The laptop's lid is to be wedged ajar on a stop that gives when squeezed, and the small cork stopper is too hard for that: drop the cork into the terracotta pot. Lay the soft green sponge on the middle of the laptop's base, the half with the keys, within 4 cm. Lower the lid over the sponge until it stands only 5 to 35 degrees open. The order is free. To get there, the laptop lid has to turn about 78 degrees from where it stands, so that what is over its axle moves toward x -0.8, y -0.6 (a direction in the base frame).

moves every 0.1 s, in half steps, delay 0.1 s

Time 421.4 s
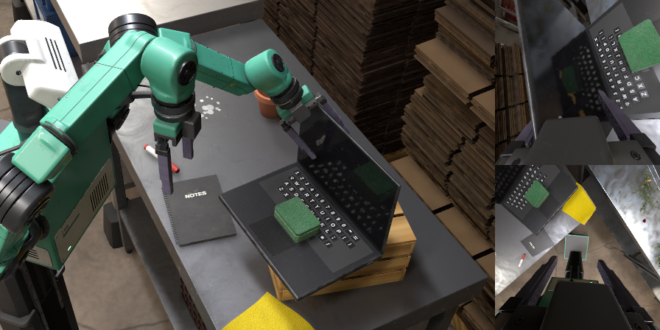C546 R475716452500600500467500406080e421681410 L551760517561578485422557475080e454682500

R509496508
L504502505
R498500504
hold
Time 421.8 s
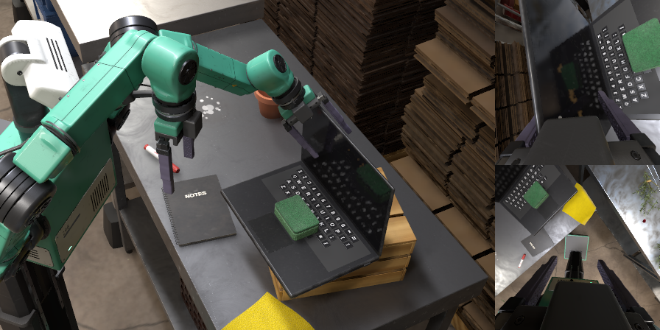C546 R476716453500600500467500406080e421681410 L555759519564576488424560475080e453682500

L496498501
R498500501
R504510505500498500500 L496490501
R509524505500494497500e518514484 L490478500497502502500
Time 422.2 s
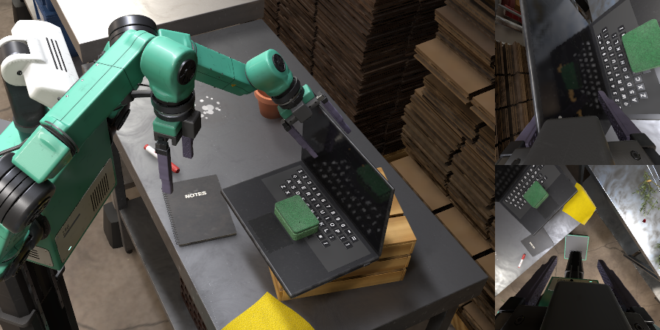C546 R476716453500600500468500405080e421681410 L554758519564576488424560475080e453681500

R515542509501486494500 L486466498
R521562511501482492500 L483460498500500503500
R528580514500478490500 L482462499500500503500
R532592515499474488500 L484468499500500503500
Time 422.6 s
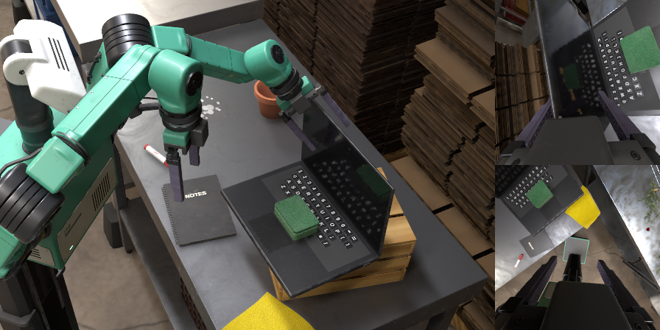C546 R480727456504600501478501402080e426685405 L552752519562577486423558475080e449681499

R536596517500472487500e524520489 L490480500
R539598521500472487500e525520493
R539600521500472487500e531522494
R539600521500470487500e533526497
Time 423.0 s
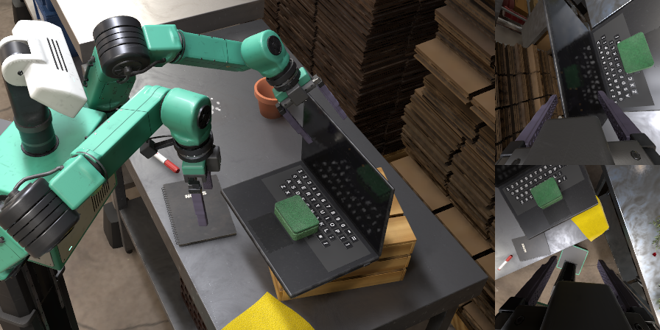C546 R489749460513599501499502400080e432689404 L551748519562577486422557474080e448681498

R538598519502472486500e534528501
R535596519502472486500e535530506
R533594517501476489500e536530510
R531592514500480490500
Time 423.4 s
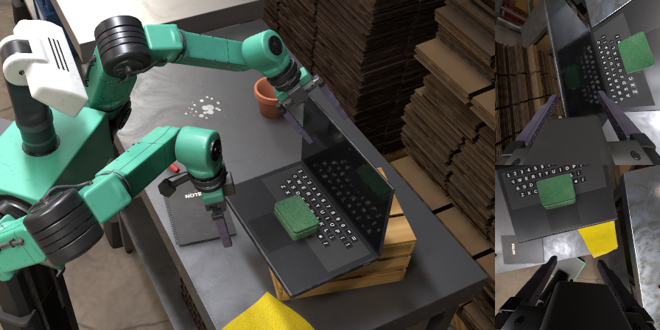C546 R498771464520598506521501402080e440696405 L551748519562578486422557474080e448681498

R527586512499486493500
R520578510501490494500
R515558506
R510538503
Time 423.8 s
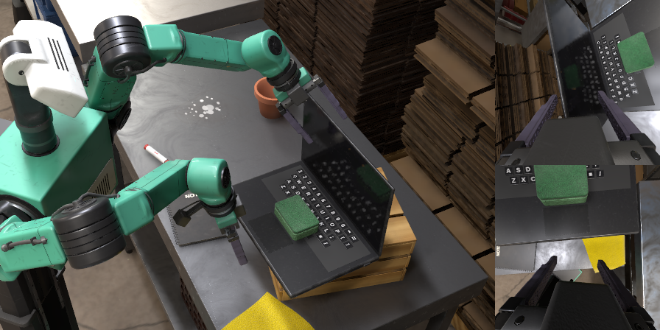C546 R503789467523597508530500405080e447703408 L551748519562578486422557474080e448681498

R503520500500500497500e507504509
hold
hold
hold
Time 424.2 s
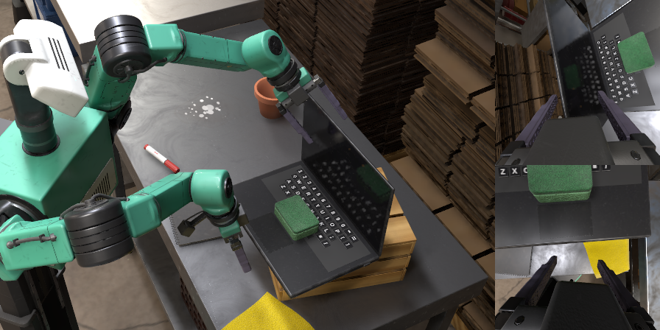C546 R504793467524597508531500405080e447703410 L551748519562578486422557474080e448680498

hold
hold
R498498497
L499498498
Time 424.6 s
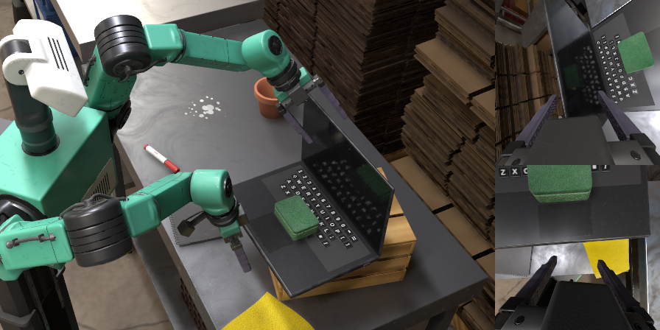C546 R504793467525597508530500405080e447703409 L551748519562578486422557474080e448680498

hold
hold
R505498504
R516500508
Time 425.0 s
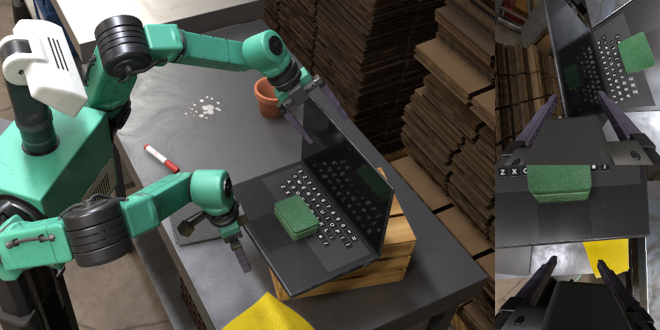C546 R505793467525597508530500405080e448703410 L551748519562578486422557474080e448680498

R521502511
R523500513 L504500502
R526498518 L519500505
R530500522 L533500510500500497500
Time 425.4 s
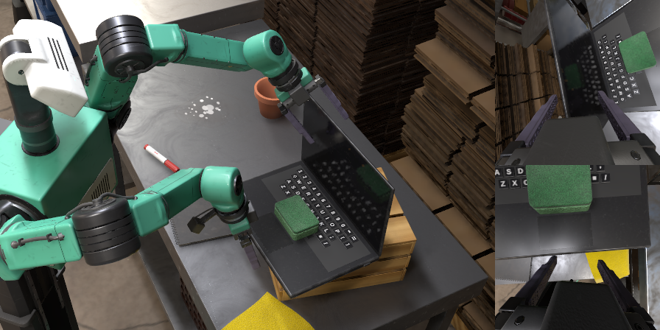C546 R510793470524597508531500405080e451707413 L553748519562578486422557474080e450681499

R537500525 L543500513502500496500
R538500526 L547500514502500496500
R539500528 L545500513502500496500
R536498527 L543500513501500494500
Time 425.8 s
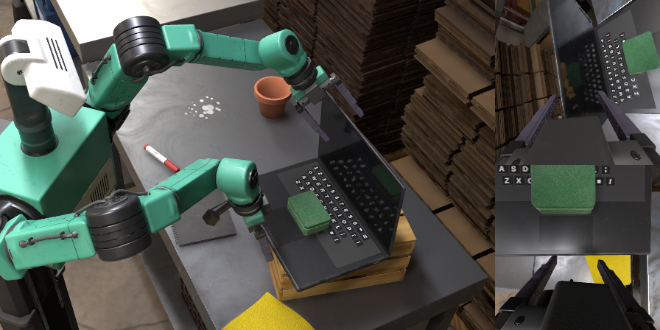C546 R519793476524597508531500405080e455712420 L563749522563576487423560475080e458683502

R534496527 L541498514501500494500
R532496525 L538498513504500495500
R537496525 L540500512
R540500525 L543502513502500496500e538530501
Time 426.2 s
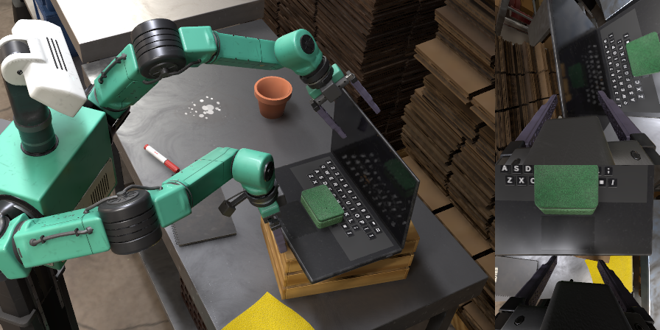C546 R526793481524597508531500405080e457719429 L572749525566574488425562476080e465687505

R537500522 L539502511e532528498
R528500516 L531500507500500497500
R515498509 L514498505
L500496500500500497500
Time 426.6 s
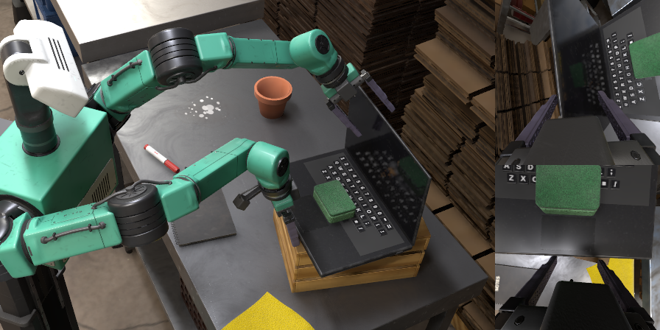C546 R532794485523597508531500405080e458724436 L579750527567574488426563477080e470691505

hold
hold
hold
hold
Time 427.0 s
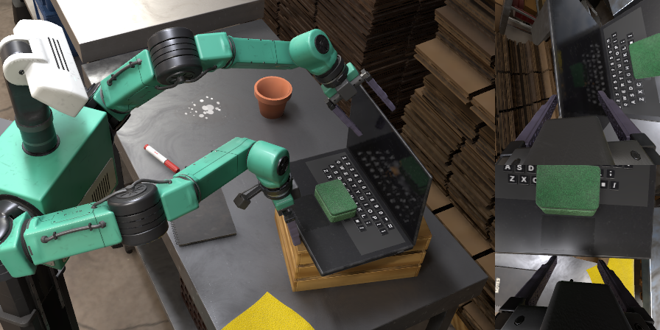C546 R532793485524597508531500405080e458724436 L579749527567573489427564477080e470691505

hold
R494498499
hold
hold
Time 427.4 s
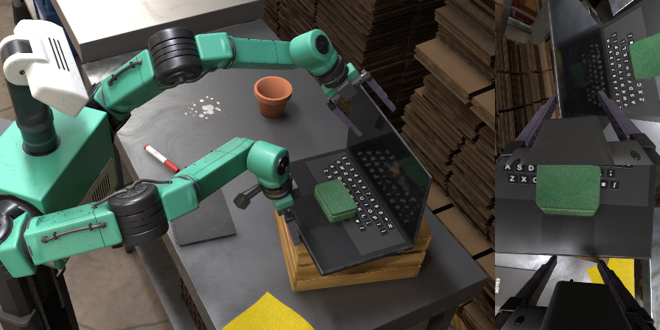C546 R532793486525597508530500405080e458724436 L579749527567573488427564477080e470691505

L496498498
hold
L496498495499500498500
L496496488495502496500e504504499
L495494481489506496500e505506496
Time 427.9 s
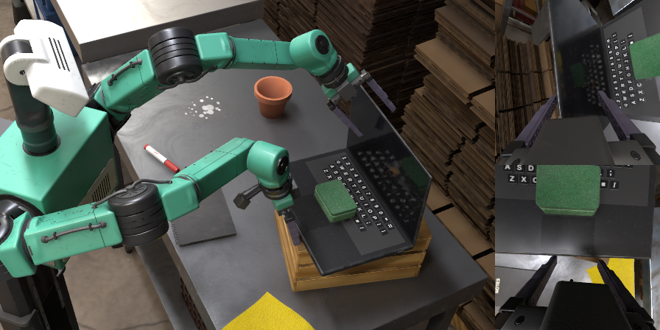C546 R532793485525597508530500405080e458724436 L579749526568572488427564476080e470691505

L495494474485510494500e508506497
L494496472484510492500e506506498
L492500476488508494500e505506496
L489504483492504496500e504504495
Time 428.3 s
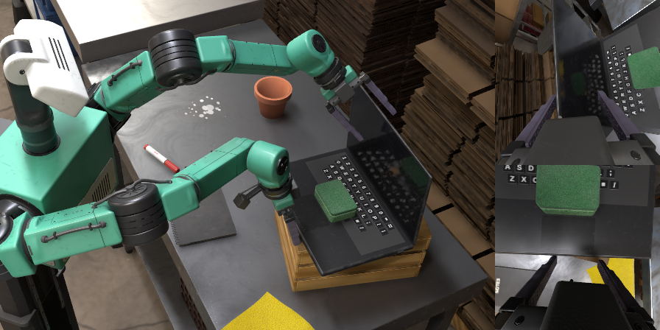C546 R532793486525597508530500405080e458724436 L579749521570567475428565474080e470692504

L485508487
L479506489
L470506488
L463508485
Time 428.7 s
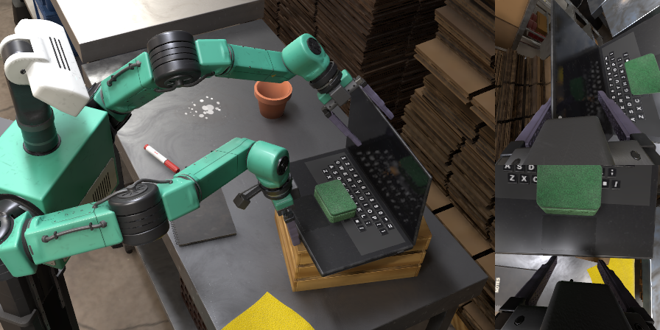C546 R531794486524597508531500405080e458723436 L576750519571566473429565473080e468690502

L459510483
R498496497 L457512483
L457514483
L459514483
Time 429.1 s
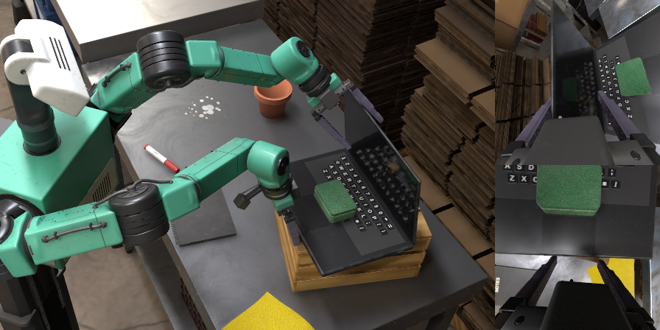C546 R532793485524597508531500405080e458723436 L569751516571565473429565473080e463688498

L463516485500502503500
L470514488
hold
hold
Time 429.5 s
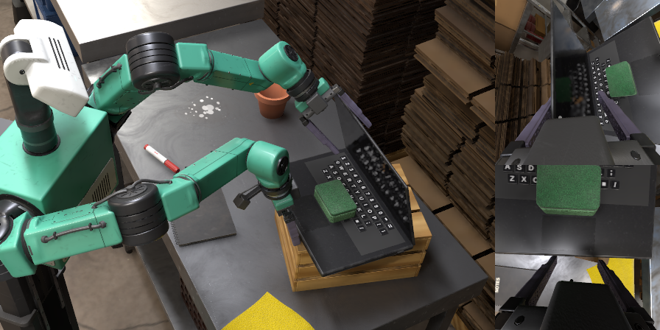C546 R532793485524597508531500405080e458724436 L564752514570566473429565473080e460687496

hold
L481512492500500503500
L467516487
L457522483499500508500
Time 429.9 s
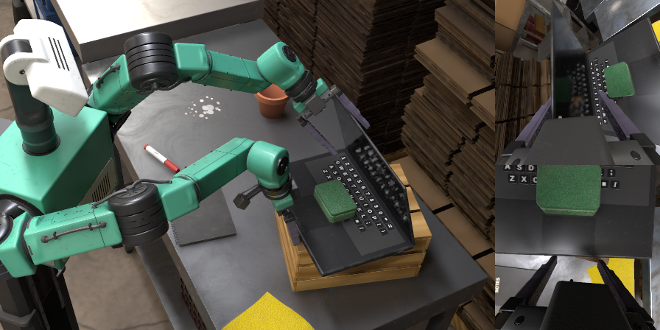C546 R532793485524597508531500405080e458724436 L563753514570566472428564473080e458687495

L450526481497500512500e484494495
L447530480495500516500e482488509
L450534481495500516500e485484517
L451536482493500518500e490490510
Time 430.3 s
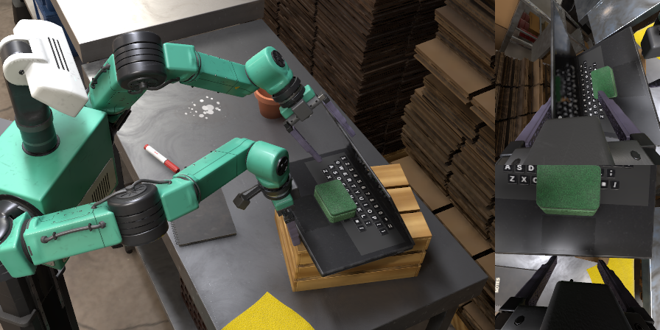C546 R532793485525597508530500405080e458724436 L553756510564571471424558471080e453684495

R498500497 L451538482492502519500e495496504
R500498487e503510488 L450542481493502521500
R504496476e504514476 L450546481493500523500
R505498468e505512474 L452548481494500525500
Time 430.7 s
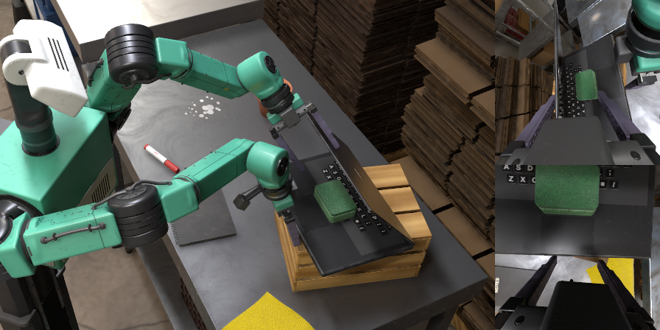C546 R532793484525597508530500405080e458725433 L545762507557575467418548469080e451683495

R505496464 L455550482492500526500
R492484461 L457554483492500526500
R477470457 L461554485492502526500
R463456453 L469548489493502523500
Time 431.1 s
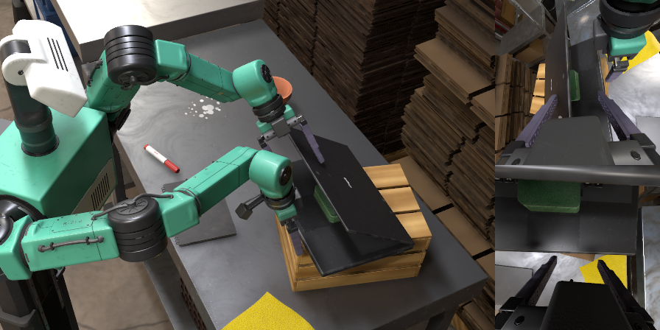C546 R532791476525597508530500405080e458722423 L537770504546581463412535467080e453684495

R454442450 L475540491495500519500
R448432452 L481536492496500518500
R445428459e464450444 L481532492497500515500
R449434466e464454457 L484524495499500511500
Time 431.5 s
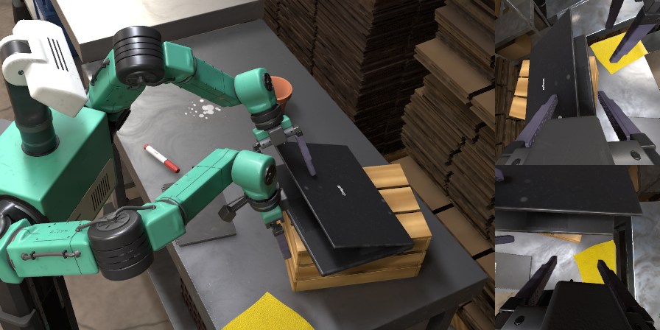C546 R522778466526596508530500405080e451711408 L534776503538583460409525466080e456685496

R456442473 L488516497
R467458480
R479472486
R488486491
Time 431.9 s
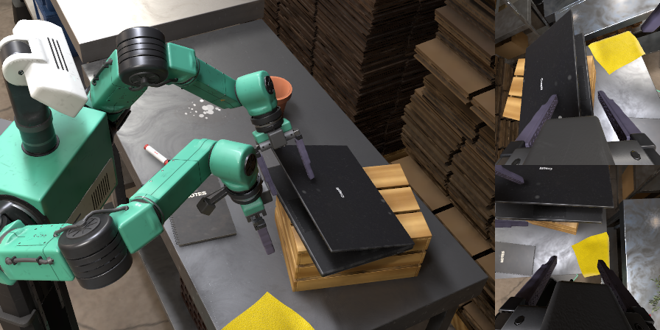C546 R514766460525596508530500405080e446705402 L533777503537584460409524465080e456685496

R493496498
hold
hold
hold
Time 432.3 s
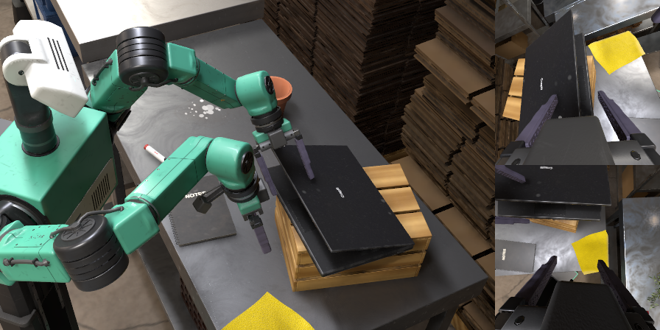C546 R513766460525597508530500405080e446705402 L533777503537584460409524465080e456685496

hold
hold
R498498501
hold
hold
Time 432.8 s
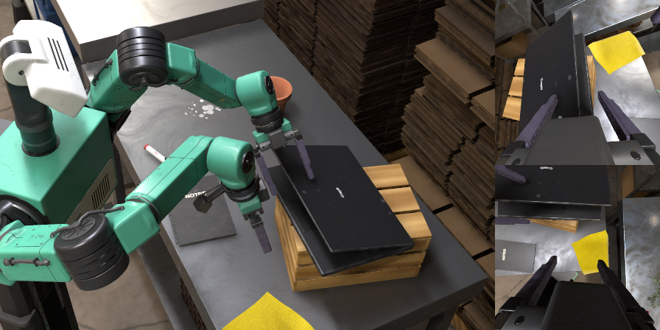C546 R513766460525597508530500405080e446705402 L533777503537584460409524465080e456685496

hold
L487500500
L485488504
L485468509
L487446515
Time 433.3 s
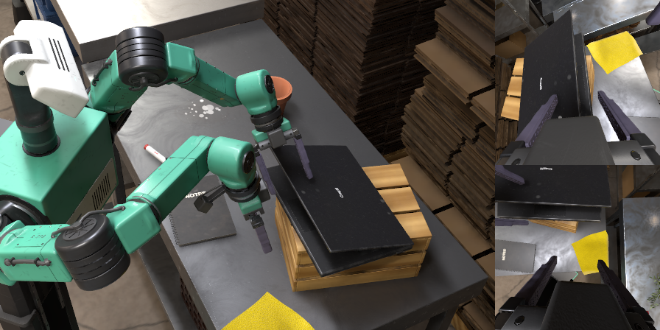C546 R514766460525597508530500405080e446705402 L532775503535584460409522466080e454684496

L484434525
L483430533
L486436534
L490446530
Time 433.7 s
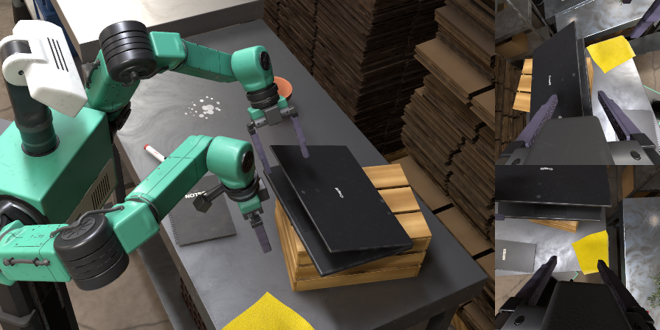C546 R513766460525597508530500405080e446705402 L529761509535585460409522465080e449681497

L493462523
L494476515
L495488506
L496494501
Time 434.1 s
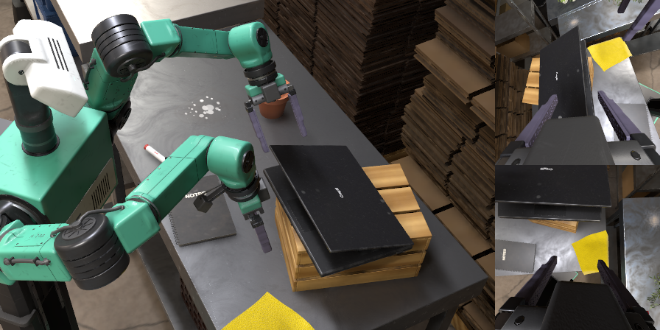C546 R514766460525597508530500405080e446705402 L528754514535585460409521465080e447680498

hold
hold
hold
hold
hold
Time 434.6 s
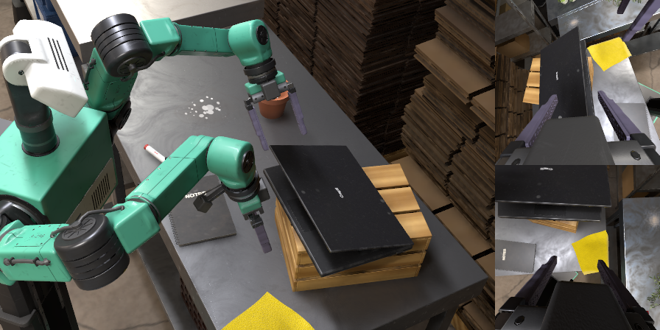C546 R514766460525597508530500405080e446705402 L528754514535585460409521466080e447680498

hold
hold
hold
hold
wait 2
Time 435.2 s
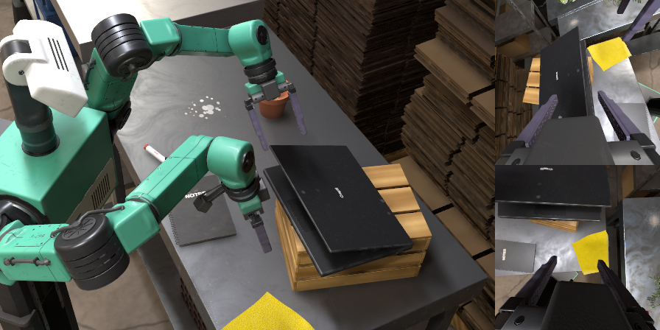C546 R514766460525597508530500405080e446705402 L528754514535585460409521466080e447680498

hold
hold
hold
hold
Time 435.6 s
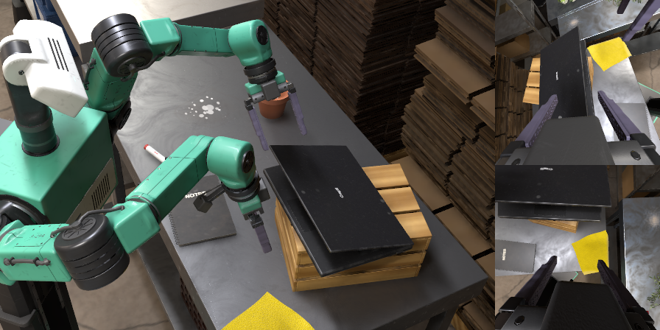C546 R514766460525597508530500405080e446705402 L528754514535585460409521466080e447680498

done
